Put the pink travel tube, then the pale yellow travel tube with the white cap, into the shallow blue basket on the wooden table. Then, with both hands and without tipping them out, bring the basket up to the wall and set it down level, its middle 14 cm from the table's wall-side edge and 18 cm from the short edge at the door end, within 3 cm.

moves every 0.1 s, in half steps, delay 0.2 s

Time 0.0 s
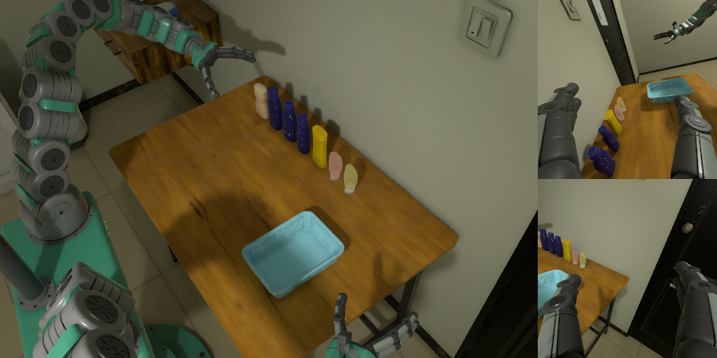C549 R536725355553507585582472451126t500425646i512574647m488574647e456675283 L458710531571516432431534436126t500575645i512426647m488426647e367662548

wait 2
Le494510498
hold
Le491516495
hold
Le491518492
Lt500499500i500501500m500501500
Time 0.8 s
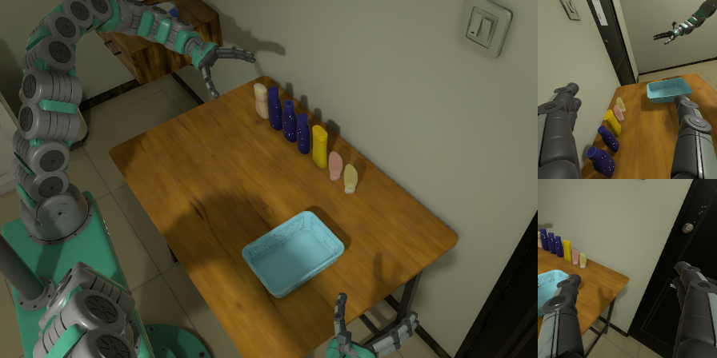C549 R536725355553507585582472451126t500425646i512574647m488574647e456675283 L458710531571516432431534436126t500575645i512426647m488426647e366665547

L504502495502498501500t500493500i500507500m500507500e492512491
L506508492503494503500t500488500i500512500m500512500
L513514487505488507500t500489500i500511500m500511500
L518520484510484510500t500491500i500511500m500511500
L525528476511478514500t500493500i500511500m500511500
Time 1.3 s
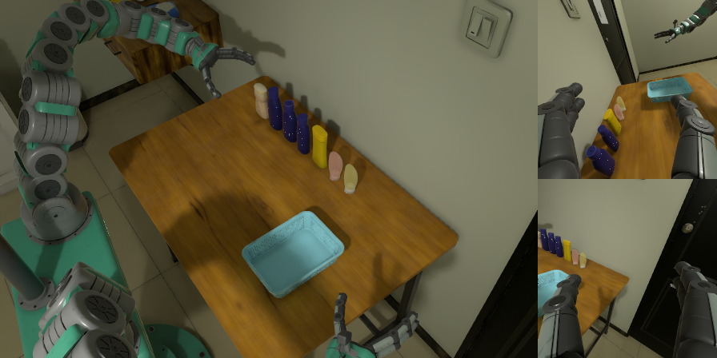C549 R536725355553507585582472451126t500425646i512574647m488574647e456675283 L459711530573518434432534435113t500566646i512436647m488436647e363667544

L530534473513474516500t500495500i500511500m500511500
L531536468516470515500t500495500i500511500m500511500
L533540465516468515500t500494500i500511500m500511500
L535540464516466515500t500492500i500511500m500511500
L535540464514466514500t500491500i500511500m500511500
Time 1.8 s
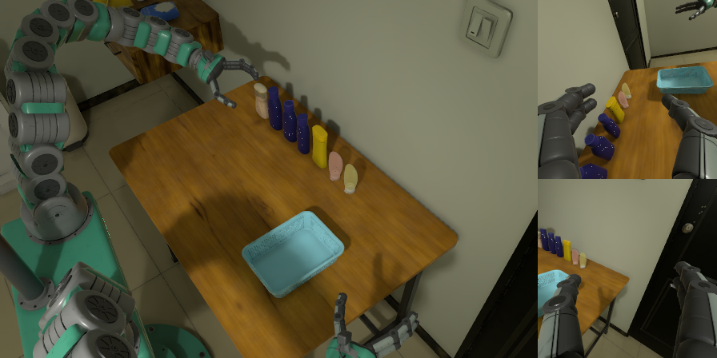C549 R536725355553507585582472451126t500425646i512574647m488574647e456675283 L467720523582533453443534425087t500556646i512452647m488452647e359663536

L534542461514466511500t500491500i500511500m500511500
L536544459512464510500t500491500i500505500m500505500
L532538464511468509500t500491500i500505500m500505500
L524534471506474508500t500491500
L520528475506478505500t500499499e524528481
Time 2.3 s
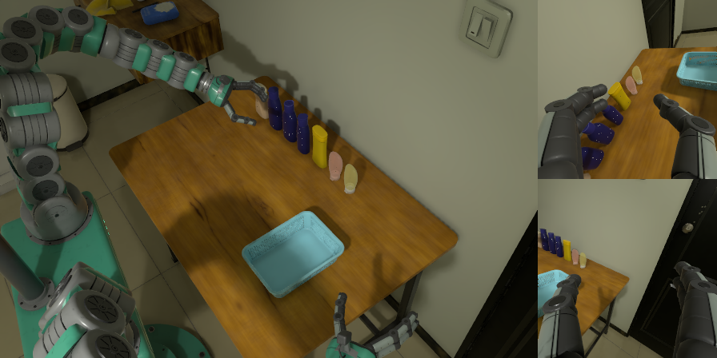C549 R536725355553507585582472451126t500425646i512574647m488574647e456675283 L477731514587545483464538415061t500543646i512465647m488465647e361669527

L523526478505478504500t500485497i500513497m500513497e532520480
L534530468504474501500t500496500i500501500m500501500e554520475
L539542462502466501500t500485497i500509498m500509498e575526465
L541546459498462499500t500503501i500494501m500494501e588528458
L541548459496462499500e597528450
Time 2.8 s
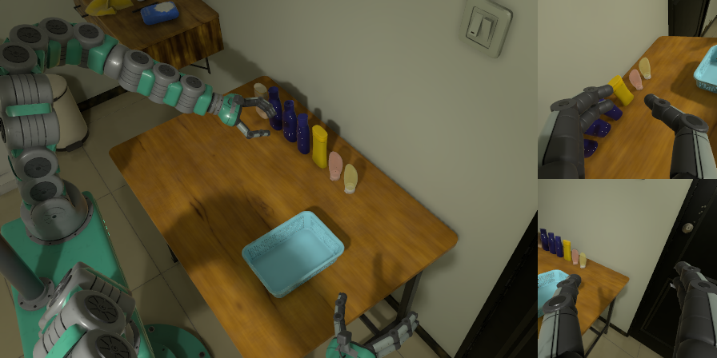C549 R536725355553507585582472451126t500425646i512574647m488574647e456675283 L482738508587549502479541411040t500530645i512474646m488474646e368675523

L542550462494464498500e601526446
L542552464493464497500e605524438
L541550469488464496500e602520431
L543548473485464496500e599516426
L542548477485464496500e593514424
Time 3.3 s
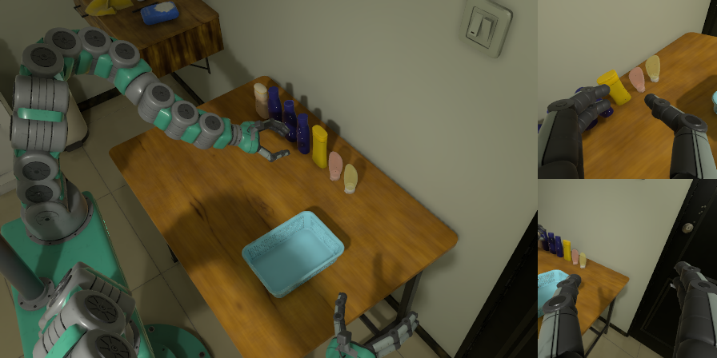C549 R536725355553507585582472451126t500425646i512574647m488574647e456675283 L493750499584547527509536407048t500533646i512468647m488468647e392682511

L540548476483466496500e587512421
L540546483481466495500e579512425
L540544489480468496500e571512429
L541544494478470498500e564510434
L540542499478472498500e560506436
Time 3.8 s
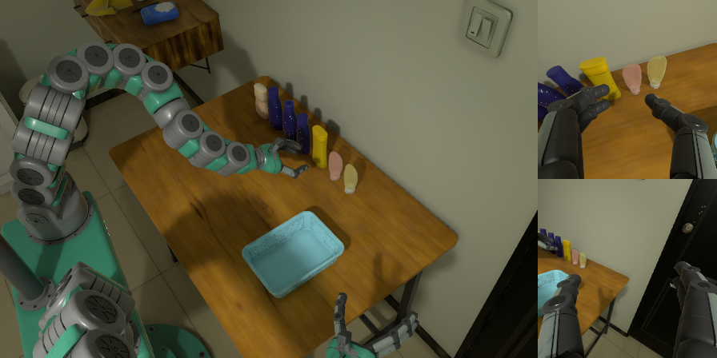C549 R536725355553507585582472451126t500425646i512574647m488574647e456675283 L505763493575549544541519411048t500533646i512468647m488468647e418686489

L534536502480474496500e555500442
L529530503483478496500e548496451
L522520502486484499500e537494463
L514514501490490500500e526496475
L507506504
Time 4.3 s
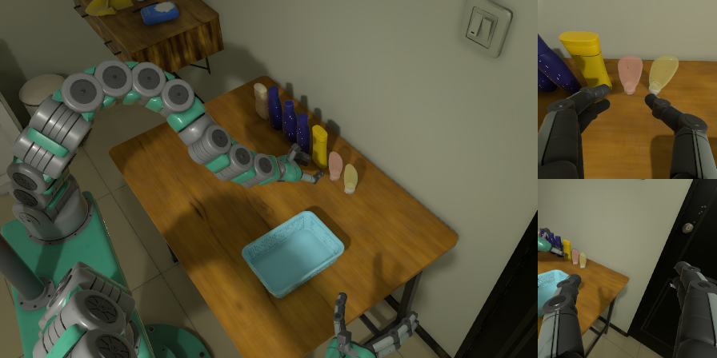C549 R536725355553507585582472451126t500425646i512574647m488574647e456675283 L514772493566556551560502420048t500533646i512468647m488468647e431687476

hold
hold
hold
L508508506e515498494
L519518515500502500500e526500490
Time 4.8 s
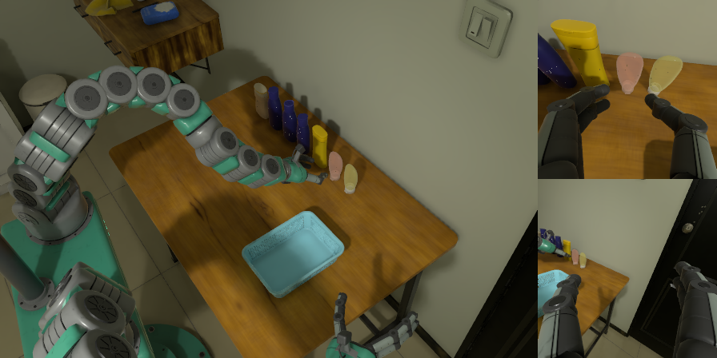C549 R536725355553507585582472451126t500425646i512574647m488574647e456675283 L515774494564557551562500422048t500533646i512468647m488468647e432686475

L529530524500506500500e531514497
L537536530500506500500e527528504
L540538533500506500500e527536501
L540534533500504500500
L535528526
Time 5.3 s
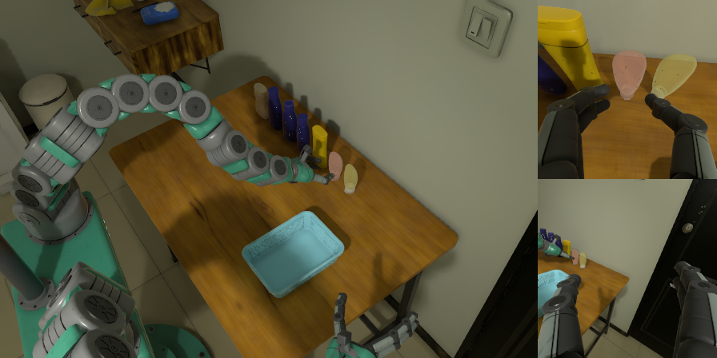C549 R536725355553507585582472451126t500425646i512574647m488574647e456675283 L523781500566557549559500420048t500533646i512468647m488468647e440691474

L529524521
L519516515
L512510510
hold
hold
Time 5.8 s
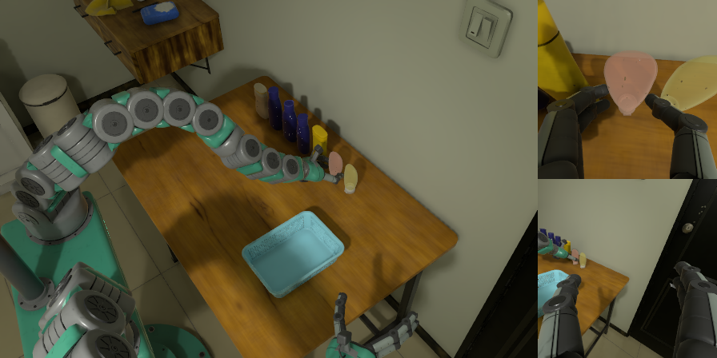C549 R536725355553507585582472451126t500425646i512574647m488574647e456675283 L530787505566558548559500419048t500533646i512468647m488468647e444696472

L500500500
hold
Lt500497500i500503500m500503500
Lt500495500i500505500m500505500
Lt500495500i500505500m500505500
Lt500495500i500505500m500505500
Lt500495500i500505500m500505500
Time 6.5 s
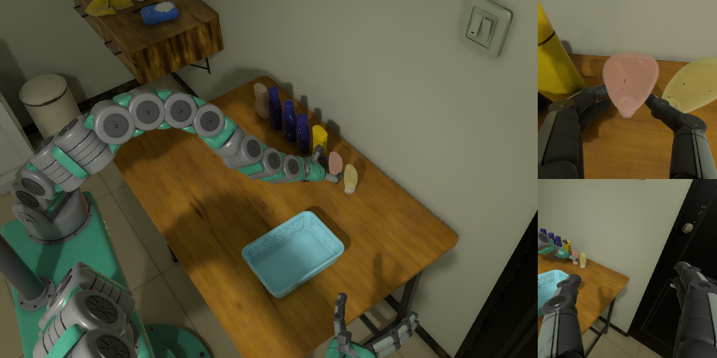C549 R536725355553507585582472451126t500425646i512574647m488574647e456675283 L530787505566557548559500419042t500530646i512471647m488471647e445697472

Lt500500499i500500499m500505500
Lt500501500m500505500
Lm500505500
Lt500498500i500501500m500501500
Lt500494498i500503500m500502499
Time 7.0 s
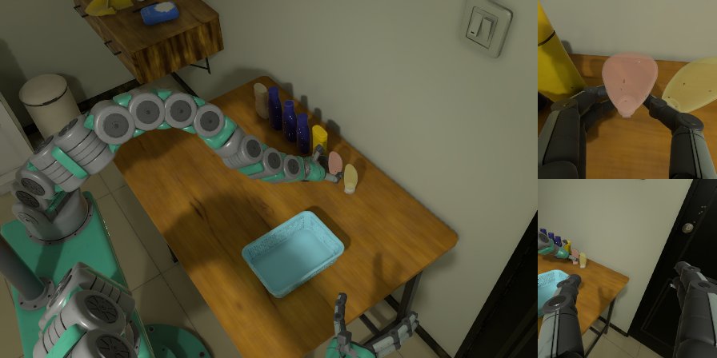C549 R536725355553507585582472451126t500425646i512574647m488574647e456675283 L530787505566557548559500419037t500529646i512472646m488477647e445697472

Lm500501499
L495494496t500495499m500502499
L489486491i500504499m500503499
L481474485499502502500t500495499i500505499m500504499
L473464476
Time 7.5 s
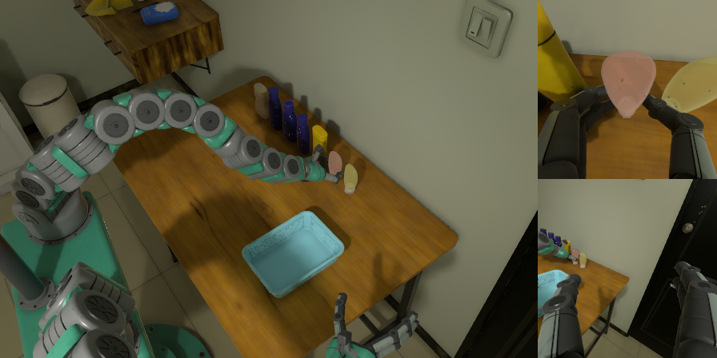C549 R536725355553507585582472451126t500425646i512574647m488574647e456675283 L529786504566557548559500419035t500527645i512472646m488477647e444696472

L463454463498504506500t500494499i500505500m500505499
L456448449496508512500t500493498i500506499m500506498
L451444437493510518500t500492498i500506499
L449446423491514521500
L450452416490516525500t500492498i500507499m500506499
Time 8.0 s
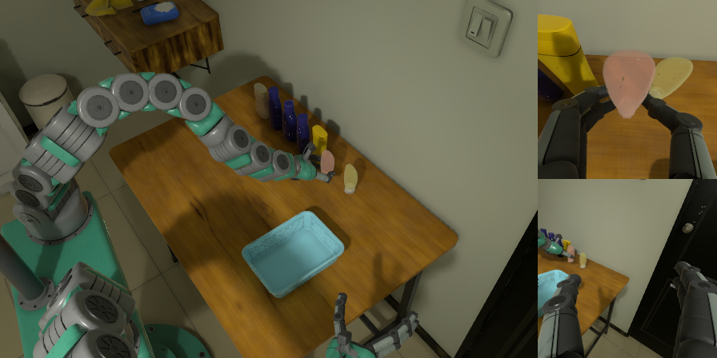C549 R536725355553507585582472451126t500425646i512574647m488574647e456675283 L522777497565561545556501417033t500526645i512474646m488478646e438685475

L449462407487518528500
L453468402487520528500
L458474399486520530500
L460482398488520531500
L462486392486522530500
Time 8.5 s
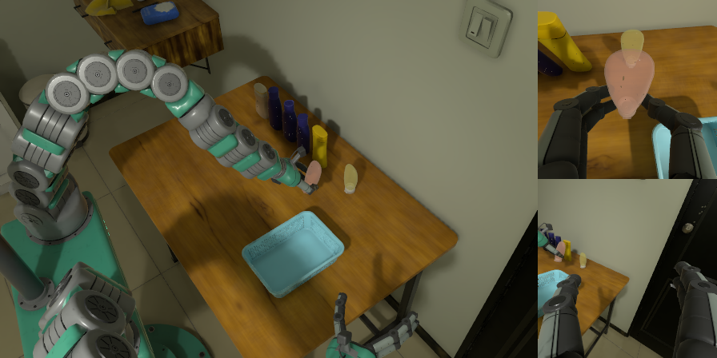C549 R536725355553507585582472451126t500425646i512574647m488574647e456675283 L507765472555579529541504409031t500526645i512475646m488479646e431660463

L462496394486522530500
L464506398486520530500
L468514409489518527500
L474516427492514522500
L482516446495512516500
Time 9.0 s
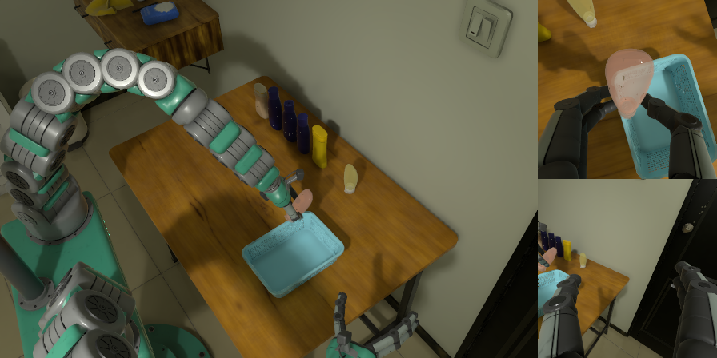C549 R536725355553507585582472451126t500425646i512574647m488574647e456675283 L497764445536593510524502403031t500525645i512476646m488480646e429659459

L489512466496508512500
L495508481
hold
hold
hold
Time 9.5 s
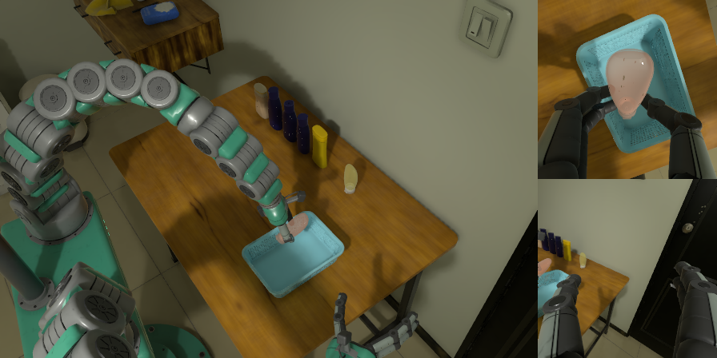C549 R536725355553507585582472451126t500425646i512574647m488574647e456675283 L493767434526597504516500401030t500525645i512476646m488480646e431662455

L500514500499500504500
L502530501498500509500
L503548503497500516500t500494499e530534478
L504560501498500519500i500504499m500504499e541540469
L504562498498500519500e543542463
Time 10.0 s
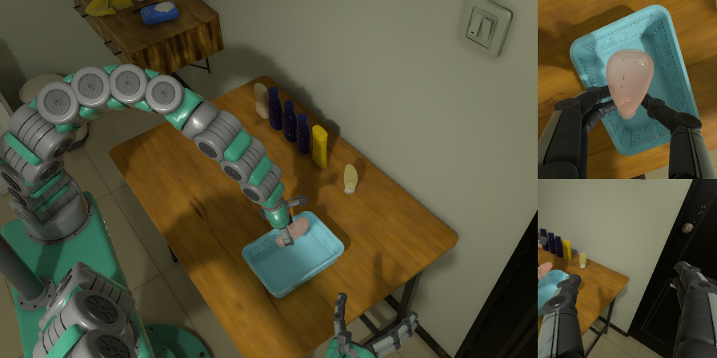C549 R536725355553507585582472451126t500425646i512574647m488574647e456675283 L494772434521598503516500401030t500525645i512476646m488480646e432665454

L507556501499500514500e539540468
L511544499498500512500t500495499e532536470
L519534502498500509500
L523524503498500509500
L520522504501500508500
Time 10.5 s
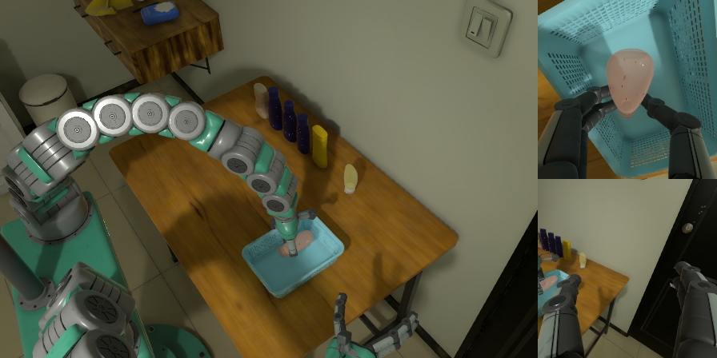C549 R536725355553507585582472451126t500425646i512574647m488574647e456675283 L496786434506600500516499401031t500526646i512476646m488480646e444677445

L516518503499500507500m500503500
L513514503m500502500
L507506501500500503500
hold
hold
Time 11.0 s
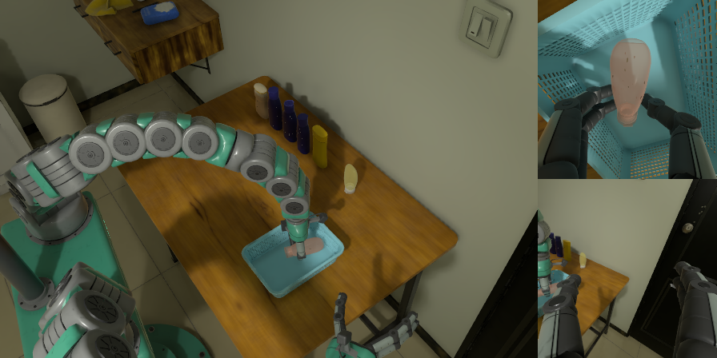C549 R536725355553507585582472451126t500425646i512574647m488574647e456675283 L500790435500600500516500401031t500526646i512476647m488480646e449683439

hold
Lt500497499i500502499m500502499
Lt500499500i500501500m500501500
Lt500501500i500499500m500499500
Lt500502500i500498500m500498500
Lt500502500i500498500m500497500
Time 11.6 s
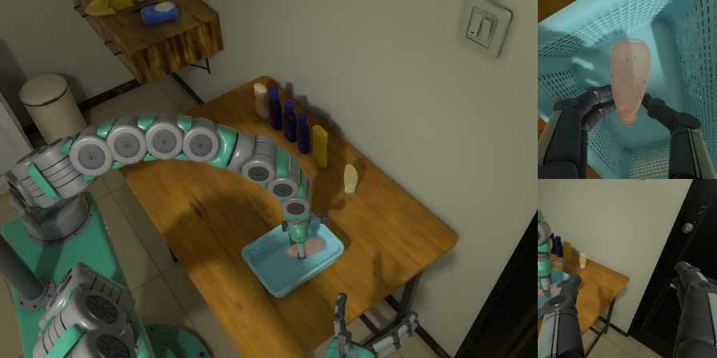C549 R536725355553507585582472451126t500425646i512574647m488574647e456675283 L500790435500600500516500401033t500527646i512475647m488479646e449683439

Lt500503500i500497500m500497500
Lt500508500i500492500m500489500
Li500491500m500488500
Li500494500
hold
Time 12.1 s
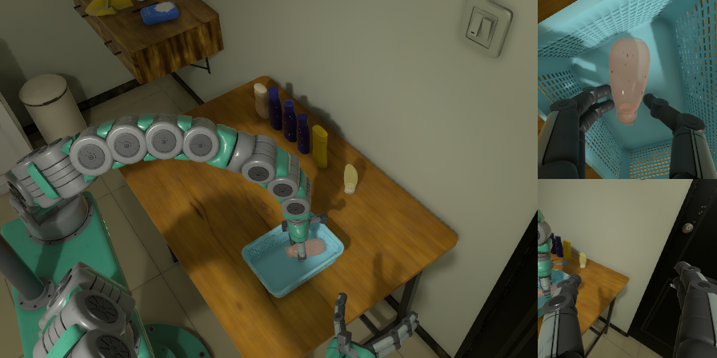C549 R536725355553507585582472451126t500425646i512574647m488574647e456675283 L500790435500600500516500401045t500533646i512469647m488472647e449683439

hold
hold
L500496500
L500486500
L500470503500500497500
L502452504501500496500
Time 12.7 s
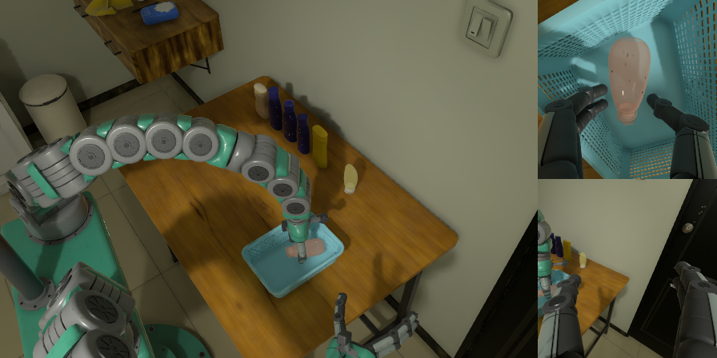C549 R536725355553507585582472451126t500425646i512574647m488574647e456675283 L500789435500600500516500401054t500536646i512465647m488465647e448682439

L502436510502500491500
L503424518503500487500
L505422535504500480500
L510424552504498473500
L515440564505498465500
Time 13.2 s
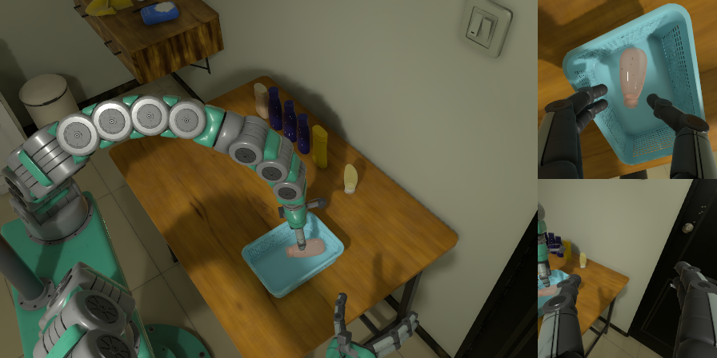C549 R536725355553507585582472451126t500425646i512574647m488574647e456675283 L501772439511599502516501401054t500536646i512465647m488465647e441669448

L519456578506498464500
L523472586506500464500
L526490591506500464500e468494577
L527502584505498465500e476508568
L524508566504498470500e488510547
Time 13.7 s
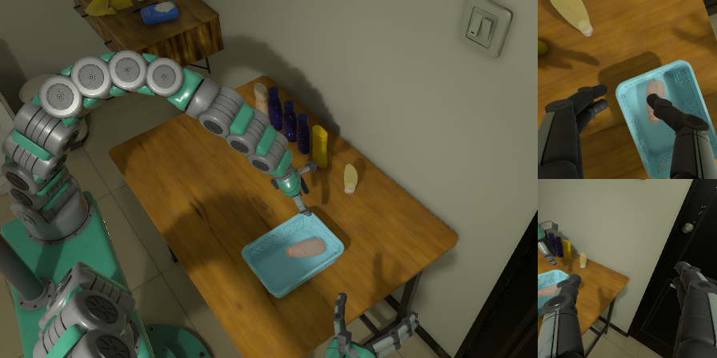C549 R536725355553507585582472451126t500425646i512574647m488574647e456675283 L507762460541591509518502402054t500536646i512465647m488465647e430660468

L523510557503500474500
L518514551502500478500
L521516548502500478500
L523520542504500480500
L524522540504500480500e480568556
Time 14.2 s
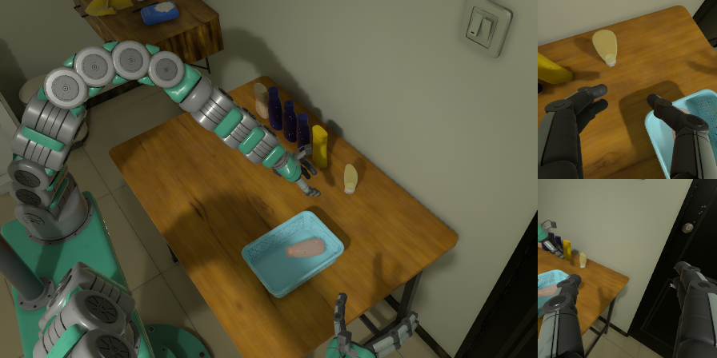C549 R536725355553507585582472451126t500425646i512574647m488574647e456675283 L513765475560579512519500402054t500536646i512465647m488465647e428664478

L526522541504500480500e478572552
L529524544503498477500e478580546
L531528544505498475500e481584536
L528524536505498478500e489568522
L521516522504500485500e497544510
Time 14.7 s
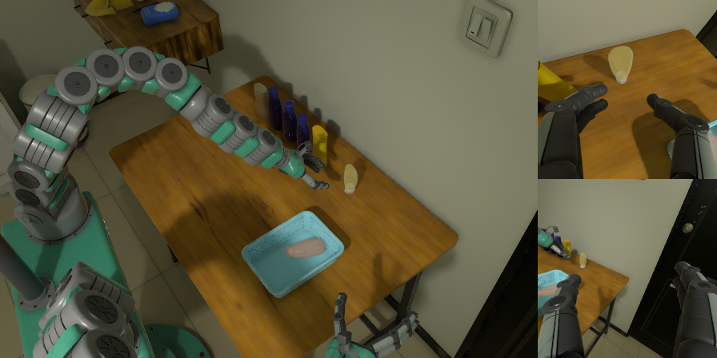C549 R536725355553507585582472451126t500425646i512574647m488574647e456675283 L520771485574566514519499402054t500536646i512465647m488465647e424683491

L511506512504500493500e499520504
hold
hold
L501500498
L512508502
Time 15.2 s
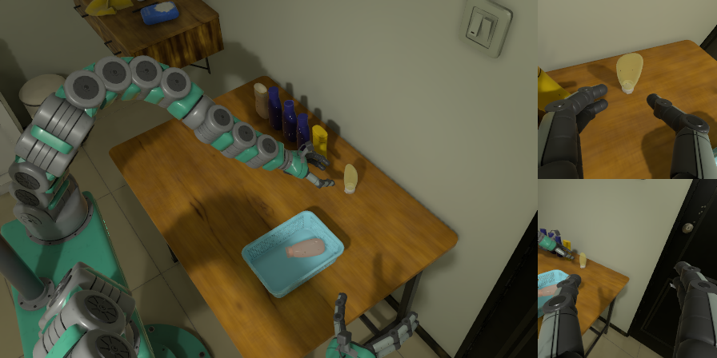C549 R536725355553507585582472451126t500425646i512574647m488574647e456675283 L523773488578561516520500402054t500536646i512465647m488465647e424688492

L522516505e528506484
L536528509e544512474
L548538511e555522465
L554538510e556528460
L548538508e553532460
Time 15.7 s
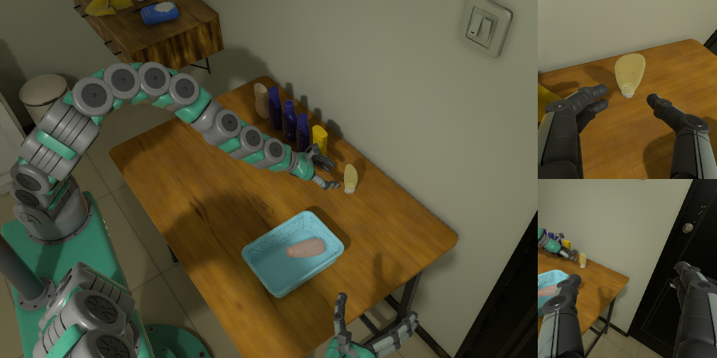C549 R536725355553507585582472451126t500425646i512574647m488574647e456675283 L530778490578561515519500402054t500536646i512465647m488465647e432691487

L542530508e542530467
L535528505e536526472
L526516506e527516483
L515512504e518510491
L506508502
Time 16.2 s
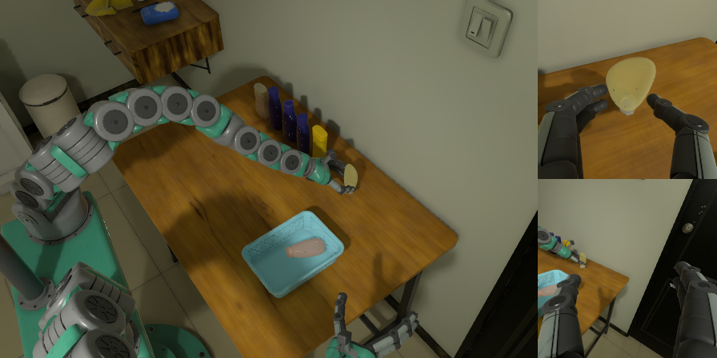C549 R536725355553507585582472451126t500425646i512574647m488574647e456675283 L540786492578561515519500402054t500536646i512465647m488465647e443698479

hold
L500500500
hold
Lt500497500i500503500m500503500
Lt500495500i500505500m500505500
Lt500494500i500505500
Lt500494500i500505500m500505500
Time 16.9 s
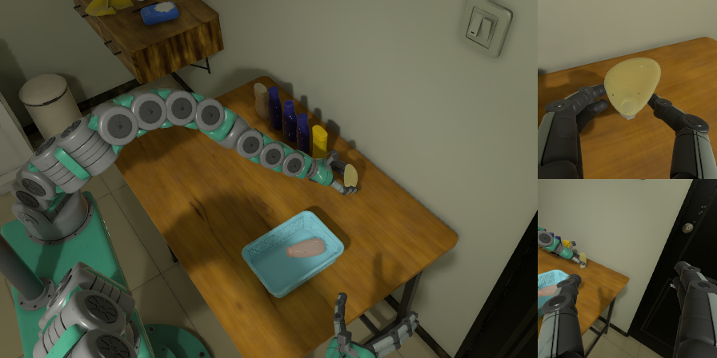C549 R536725355553507585582472451126t500425646i512574647m488574647e456675283 L541787492578561516520500402052t500535646i512466647m488466647e444698478

Lt500494500i500505500m500505500
Lt500494500i500505500m500505500
Lt500494500i500505500m500505500
Lt500494500i500505500m500505500
Lt500498499i500501500m500501500
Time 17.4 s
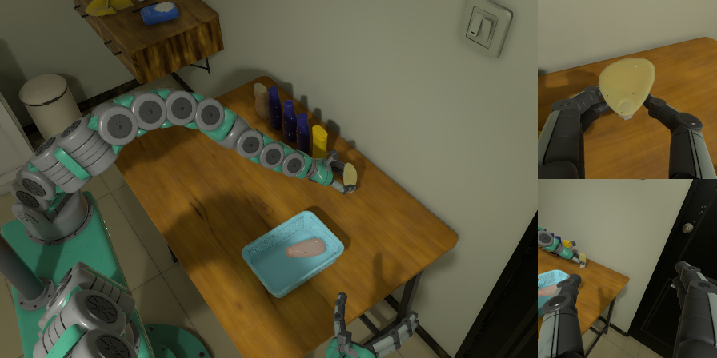C549 R536725355553507585582472451126t500425646i512574647m488574647e456675283 L541787492578561516520500402037t500527646i512473647m488473647e444698478

Lt500495498i500503499m500503499
Lt500492497i500506498m500505498
Lt500490497i500507498m500507498
hold
L496494499
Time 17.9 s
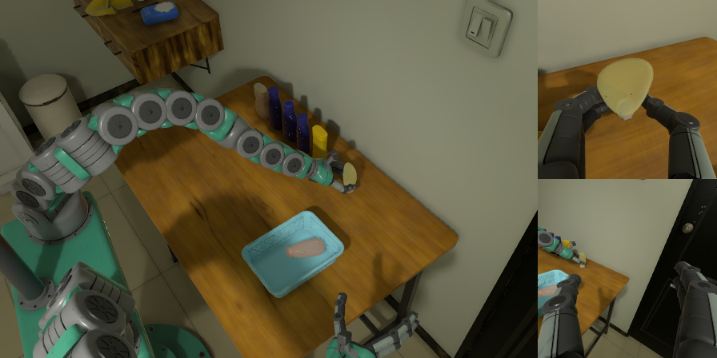C549 R536725355553507585582472451126t500425646i512574647m488574647e456675283 L541787492578561516520500402032t500524645i512475646m488474646e444698478

L490486497i500507499m500507499e494480513
L481476492e494464521
L470468489499500502500e487452523
R500500500 L458458479499502504500
L449448471498502506500
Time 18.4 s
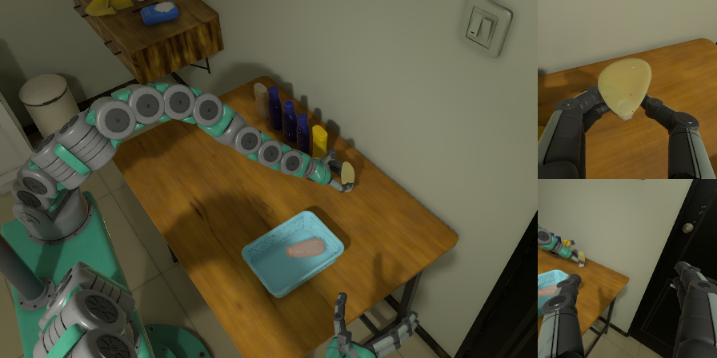C549 R536725355553507585582472451126t500425646i512574647m488574647e456675283 L539784491578560516520500402030t500523645i512476647m488475646e443694480

L440448456497502510500
L436452445497500516500
L435456434496502520500
L433464427494502523500
L438466421494502523500
